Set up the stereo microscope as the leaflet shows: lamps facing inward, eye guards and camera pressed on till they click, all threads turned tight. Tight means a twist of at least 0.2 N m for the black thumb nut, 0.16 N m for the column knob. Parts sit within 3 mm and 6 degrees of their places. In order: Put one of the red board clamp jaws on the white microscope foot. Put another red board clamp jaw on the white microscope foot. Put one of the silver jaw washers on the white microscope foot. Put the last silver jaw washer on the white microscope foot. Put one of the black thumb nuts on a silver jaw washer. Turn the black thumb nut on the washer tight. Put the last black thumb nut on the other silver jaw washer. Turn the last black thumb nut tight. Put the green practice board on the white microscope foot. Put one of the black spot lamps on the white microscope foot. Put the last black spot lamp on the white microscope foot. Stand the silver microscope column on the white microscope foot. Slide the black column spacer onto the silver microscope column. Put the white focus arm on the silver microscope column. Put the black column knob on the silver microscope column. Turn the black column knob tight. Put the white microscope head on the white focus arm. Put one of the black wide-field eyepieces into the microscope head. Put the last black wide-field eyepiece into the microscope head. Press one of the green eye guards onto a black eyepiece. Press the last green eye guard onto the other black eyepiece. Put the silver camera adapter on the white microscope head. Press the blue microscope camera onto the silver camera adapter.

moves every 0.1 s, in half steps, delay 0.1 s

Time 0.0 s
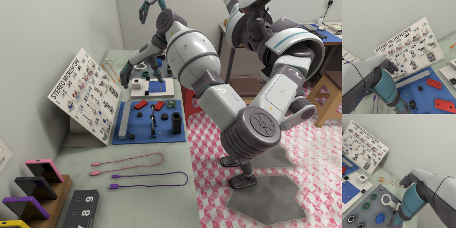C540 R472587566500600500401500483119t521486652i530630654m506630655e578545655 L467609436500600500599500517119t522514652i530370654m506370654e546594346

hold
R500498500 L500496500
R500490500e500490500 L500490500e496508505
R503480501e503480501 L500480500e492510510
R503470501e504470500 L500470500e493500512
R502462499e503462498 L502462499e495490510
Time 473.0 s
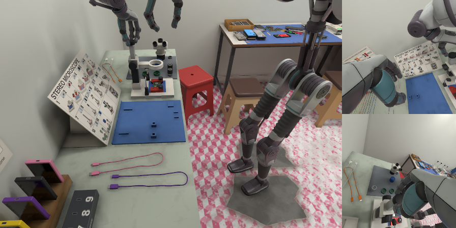C540 R445592504500600500543500590027t521533653i534580654m509581655e509508555 L491555441500600500594500533047t521476653i534408655m509408654e582488355

hold
hold
R500498500500506500500t502507499i499496499m500497499e501490494
R500498500500510500500t500501500i500499500m500499500e501486490
R500498500500508500500t500499500i500501500m500501500
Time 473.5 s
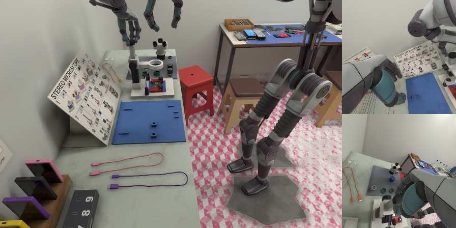C540 R445592504500600499546500589027t521533653i534580655m509581655e509507555 L491555442500600500594500533047t521476653i534408655m509408654e582488355

R500498500500502500500
R500498500500486500500t500499500i500501500m500501500e503482498
R500500500500466500500i500501500m500501500
R502498499500432500500t500496500i500504500m500504500e511466524
R503502501500404500500i500505500m500505500
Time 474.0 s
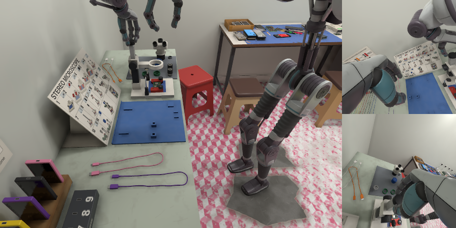C540 R445592504500600499532501595031t521531654i534582655m509583655e510503555 L491555441500600500594500533047t521476653i534408655m509408654e582487355

R501500502501392502500t500498500
R501498502499390503500m500501500
R501500502498388501500
R501500502498388501500
R503500501498388501500e542532625
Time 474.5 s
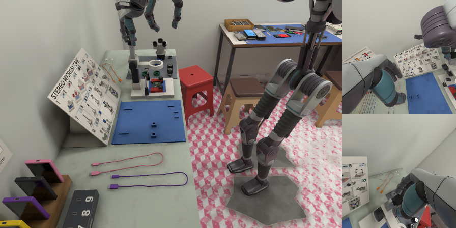C540 R445592504501600501438500578038t521528654i534587655m509587655e515497572 L491555441500600500594500533047t521476653i534408655m509408654e582488355

R502498499497390502500
R499500503496392500500
R499498503496396500500e551522595
R501500502496408500500
R501500502496422500500
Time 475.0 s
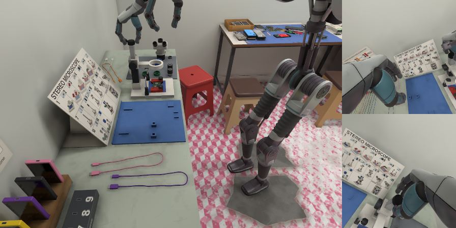C540 R446592504500600502401501485038t521528654i534587655m509587655e528504603 L491555442500600500594500533047t521476653i534408655m509408654e581488355

R498500501496430500500e525512539
R498500501497434499500
R498498501497438499500
R498498501497442499500
R498498501497444499500e501538509
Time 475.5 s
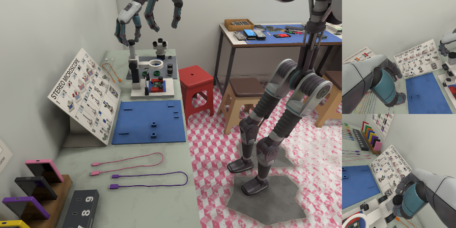C540 R446592504499600501427500432038t521528654i534587655m509587655e532508609 L491555441500600500594500533047t521476653i534408655m509408654e581488355

R497500499496442498500e497562507
R498500501496440498500e491574501
R499504503499438498500e487576491
R498504501499436498500
R497498499499430498500
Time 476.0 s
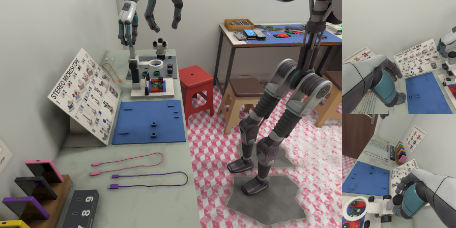C540 R446592504499600501469500405038t521528654i534587655m509587655e530521609 L491555442500600500594500533047t521476653i534408655m509408654e581488355

R500502500499422498500
R500502500501414497500
R499500498501402497500e444514405
R498500497501392497500
R498500497503388498500e443502373
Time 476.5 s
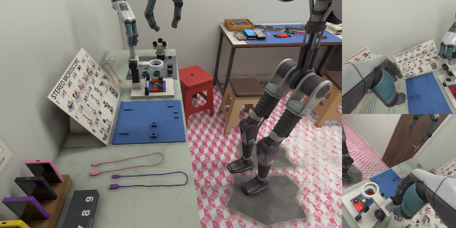C540 R445592505498600498555499416038t521528654i534587655m509587655e518530588 L491555442500600500594500533047t521476653i534408655m509408654e581488355

R500498496503408498500
R502496496503452498500
hold
hold
R499500503502500499500
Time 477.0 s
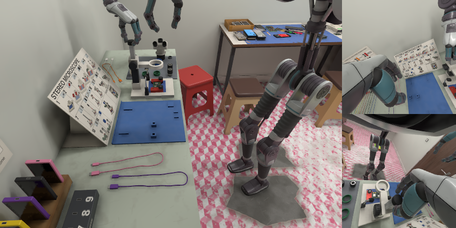C540 R446591504499600499584500446038t521528654i534587655m509587655e512530574 L491555441500600500594500533047t521476653i534408655m509408654e581488355

hold
hold
hold
R502500499500494500500t501503500i500498500m500498500
R501500502500490500500t501507500i500494500m500494500
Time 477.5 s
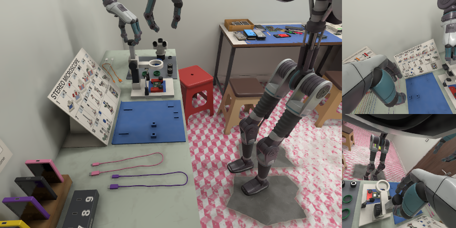C540 R445592504500600499584500446038t521528654i534587655m509587655e512530574 L491555441500600500594500533047t521476653i534408655m509408654e582488355

R500500500501492502500
Rt500501500i500494500m500494500
R500500500t500501499i500499499m500498499
R500500500502502499500t500506498i499497499m500497498
R500500500500518500500t501512497i499496499m500497498
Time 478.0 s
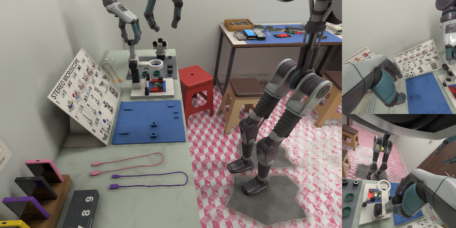C540 R445592504499600500587500450029t521532653i534581655m509581655e512530572 L491555441500600500594500533047t521476653i534408655m509408654e582488355

R500500500500538500500t501514497i499495499m500495498e513496539
R500500504500568500500
R501498502498596501500e542496603
R502500503497608502500i499495498m500494498
R501498502497606502500i499495499e558486610
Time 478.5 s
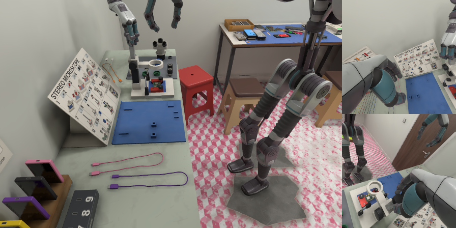C540 R445592504500600502537502407027t521534653i534581654m509581654e520529592 L491555442500600500594500533047t521476653i534408655m509408654e582488355

R501498502496596500500
R502498499496584500500
R501498497497578502500e539474558
R502498499498572504500
R502498499498566504500
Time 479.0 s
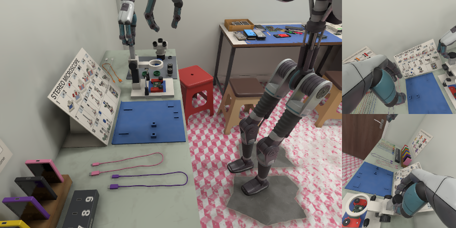C540 R445592504500600501462501408027t521534653i534581655m509581654e530523609 L491555441500600500594500533047t521476653i534408655m509408654e581488355

R502498499497562502500
R502500499498562501500
R502500499500562500500
R499500498501562502500
R499500498501562502500
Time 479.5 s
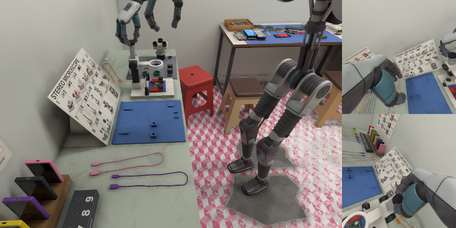C540 R446592504501600500421501438027t521534653i534581655m509581654e533519612 L491555442500600500594500533047t521476653i534408655m509408654e581488355

R499498498501568502500
R499498498501574502500e479492471
R501500497501580502500t503512497
R501500497501592502500e458490439
R500500496503604501500
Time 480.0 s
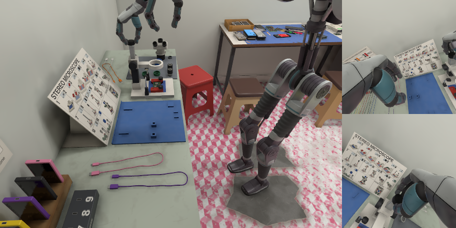C540 R446592504501600498400501500027t521534653i534581655m509581654e529518606 L491555442500600500594500533047t521476653i534408655m509408654e582487355

R498498497504612500500e441494400
R498498497504612500500
R499498498504612500500e449504390
R501500497504612500500e455492389
R501500497503612498500e463460383
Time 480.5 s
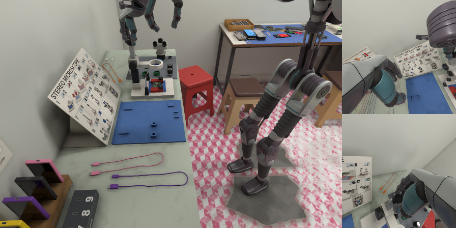C540 R445592504500600498447502585027t522534653i534581655m509581654e516518584 L491555441500600500594500533047t521476653i534408655m509408654e581488355

R501500497503612498500e472436382
R499498498503612498500e481440389
R498498501503604498500e487464409
R498498501503566498500
R498498501502526499500
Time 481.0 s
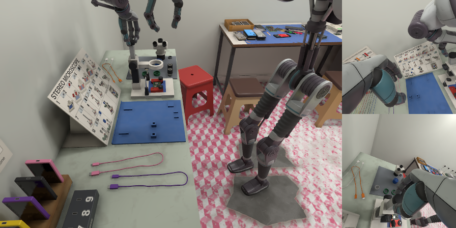C540 R446592504499600500539501592027t522534653i534581655m509581654e510507557 L491555441500600500594500533047t521476653i534408655m509408654e582487355

hold
hold
hold
R499498498500506500500t501508499i500496499m499496499
R500498500500510500500t500503500i500498500m500499500
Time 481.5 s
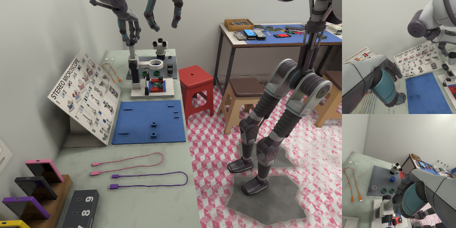C540 R445592504499600500545500589027t522534653i534581655m509581654e509507555 L491555441500600500594500533047t521476653i534408655m509408654e582487355

R500498500500508500500t500499500i500501500m501500500
R500500500500502500500m500501500
R500500500500486500500i500501500
R500500500500466500500t501500500i500501500m500501500e505480511
R500500500500434500500t501497500i500503500m500503500
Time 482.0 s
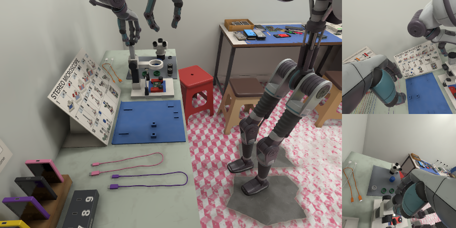C540 R445592504500600500541500591030t522532653i534583655m509583655e509507555 L491555442500600500594500533047t521476653i534408655m509408654e582487355

R500498500500406500500t500496500i500504500m500504500e517462549
R501498502500390500500
R503498501500388500500t500499500i500502500e527464580
R504502502498388501500
R503500501498388501500e537510614
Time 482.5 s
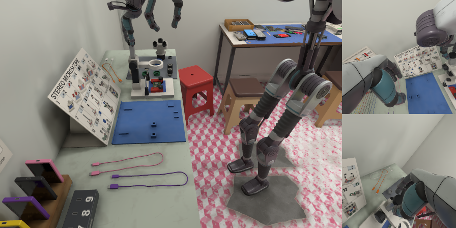C540 R445592504501600501455500589038t522528653i534587655m509587655e514499567 L491555442500600500594500533047t521476653i534408655m509408654e582488355

R500496500498388501500
R501500502498390501500
R501502502496392500500t499500500e551518605
R501500502496396500500
R500498500496408500500e543514575
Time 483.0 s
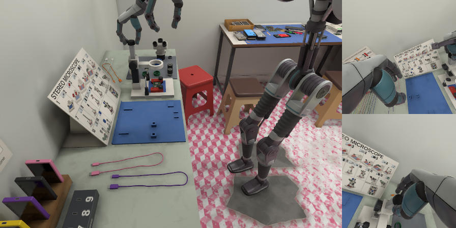C540 R445592504500600502401500510038t522529653i534587655m509587655e524502595 L491555442500600500594500533047t521476653i534408655m509408654e582488355

R500500500496422500500
R498498501494430499500
R498498501496434498500e517510527
R498500501497440499500
R500500500497444499500
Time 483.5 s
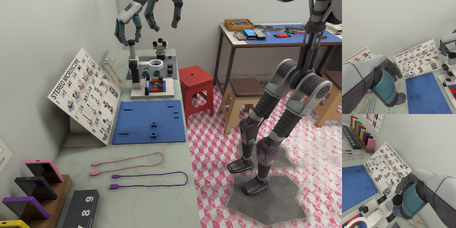C540 R446592504500600502420501440038t521529653i534587655m509587655e532505608 L491555442500600500594500533047t521476653i534408655m509408654e581488355

R497500499497444499500e503536512
R497500499497444499500e496562509
R497500499496442498500e493574504
R499504503498440497500e487578494
R498498501497440499500e482570483
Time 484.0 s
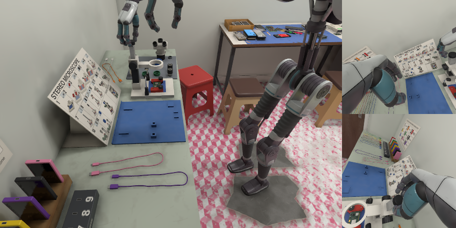C540 R446592504499600501456500410038t521529653i534587655m509587655e531516609 L491555442500600500594500533047t521476653i534408655m509408654e581488355

R500502500499432498500
R500500500499424498500
R499500498501416497500
R499502498501404497500e445518407
R498502497501392497500
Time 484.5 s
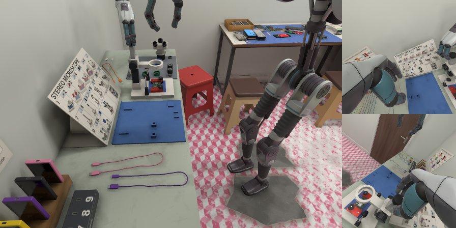C540 R446592505499600499532500405038t521529653i534587655m509587655e521530595 L491555442500600500594500533047t521476653i534408655m509408654e581488355

R498500497503388498500e441500374
R501502494503402498500e452488384
R501498497503444498500
R500494500503480498500
hold
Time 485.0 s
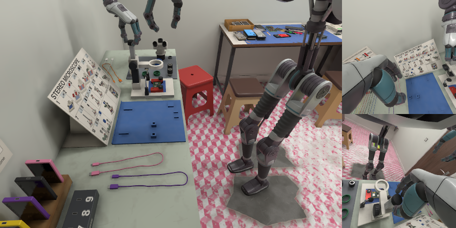C540 R445592504499600498584500445038t521529653i534587655m509587655e513529575 L490555441500600500594500533047t521476653i534408655m509408654e582487355

hold
hold
hold
R501502497
R499502498
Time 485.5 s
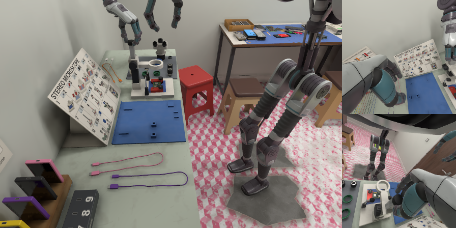C540 R445592504500600499584500446038t521529653i534587655m509587655e512529573 L491555441500600500594500533047t521476653i534408655m509408654e582488355

R500500500
hold
hold
R500500500501494502500t500501500i500498500m500499500
R500500500500490500500t500504500i500494500m500495500
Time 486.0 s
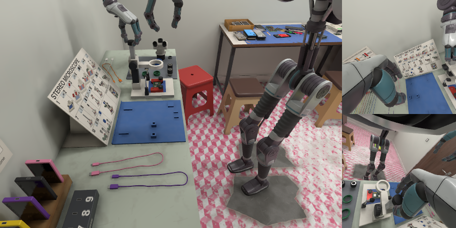C540 R445592504500600500585500447038t521529653i534587655m509587655e512529573 L491555442500600500594500533047t521476653i534408655m509408654e582488355

R500500500500492500500t500505500i500493500m500494500
Rt500505500i500493500m500494500
Rt500499500i500498500m500494500
R500500500500502500500t500501499i499497499m500499499
R500500500500518500500t501506499i499495499m500498499
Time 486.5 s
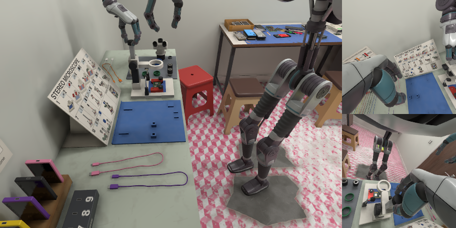C540 R445592504500600500586500450029t521530653i534580655m509580655e512529572 L491555442500600500594500533047t521476653i534408655m509408654e582488355

R500502500500538500500t501511498i499495498m500497498e513498539
R499500503500568500500
R499500503500596500500t502511498i499494498m500496498e542496603
R500500504498608501500t502511498
R501498502497606502500t502512498i499493499m500495499e560486613
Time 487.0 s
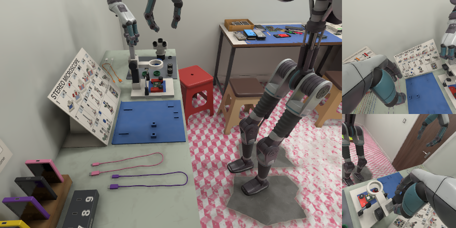C540 R445592504500600502546502411027t521533653i534580654m509580654e517528585 L491555441500600500594500533047t521476653i534408655m509408654e582488355

R501498502495596503500
R502498499495586503500e547478574
R502500499497578502500m499495498
R502500499497570502500
R500500500497564502500e524470530
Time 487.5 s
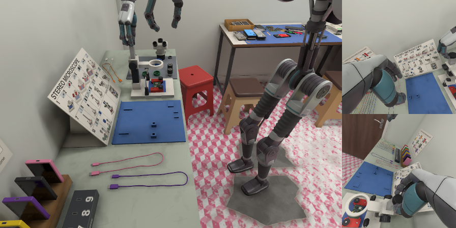C540 R445592504500600501468501405027t520533653i534580655m509580654e529523606 L491555441500600500594500533047t521476653i534408655m509408654e582488355

R500500500498560501500
R502500499498560501500
R502500499501560502500
R502500499501560502500
R501500497501560502500
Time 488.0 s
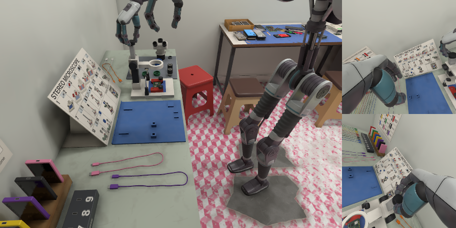C540 R445592504501600500419500441026t520533653i534580655m508580654e533516611 L491555441500600500594500533047t521476653i534408655m509408654e582488355

R499500498501566502500
R499500498501572502500
R501500497501578502500
R501500497501590502500e461492442
R500500496503604501500t504511497
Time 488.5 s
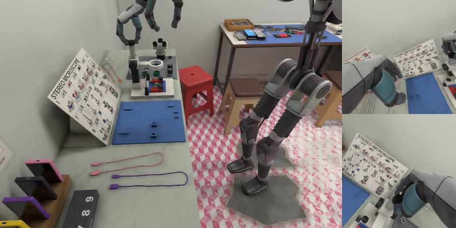C540 R446592504500600498400500506026t520533653i534580655m508580654e527516604 L491555442500600500594500533047t521476653i534408655m509408654e582488355

R498500497503610501500e442490402
R498500497504612500500
R499500498504612500500e449502390
R501500497503612498500
R501500497503612498500e461482387
